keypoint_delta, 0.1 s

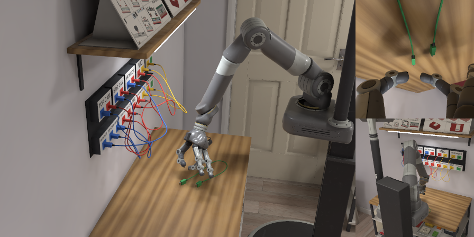R 47 996 1612, -32 86 -39, 63 -11 -77, 24, tips 0 -25 158, 30 125 157, 0 22 160, -30 125 157. Base. Camera 1852, 0 42 91, 100 -1 0

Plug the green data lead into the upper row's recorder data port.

R494514497497494491494498500t500500500i500501499m500500500 B500500500
